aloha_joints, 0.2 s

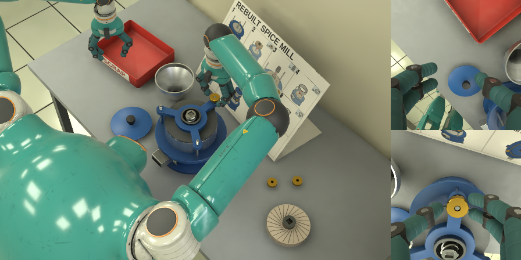R joints 105 30 -87 72 103 -82 152, 516 -4 172, 0 0 -100, -1 -100 0, 32, tips 0 -25 145, 12 24 146, -12 24 147. L joints 114 81 -108 106 -72 74 -8, 441 318 203, 0 1 -100, 66 -75 -1, 48, tips 0 33 146, 12 -32 146, -12 -32 146. Torso joints 480. Base. Camera -293 -529 1382, 46 34 -82, 60 -80 1
[1.998, 1.421, -1.885, 1.855, -1.256, 1.284, -0.141, 0.38, 0.000, 0.033, 0.146, 0.012, -0.032, 0.146, -0.012, -0.032, 0.146, 1.837, 0.525, -1.511, 1.250, 1.797, -1.426, 2.659, 0.26, 0.000, -0.025, 0.145, 0.012, 0.024, 0.146, -0.012, 0.024, 0.147, 0.480, 0.000, 0.000, 0.000]

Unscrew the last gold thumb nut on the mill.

[1.999, 1.422, -1.885, 1.855, -1.257, 1.285, -0.141, 0.39, 0.000, 0.034, 0.146, 0.012, -0.032, 0.147, -0.012, -0.032, 0.146, 1.837, 0.525, -1.510, 1.251, 1.798, -1.426, 2.665, 0.26, 0.000, -0.025, 0.145, 0.012, 0.024, 0.146, -0.012, 0.024, 0.147, 0.480, 0.000, 0.000, 0.000]
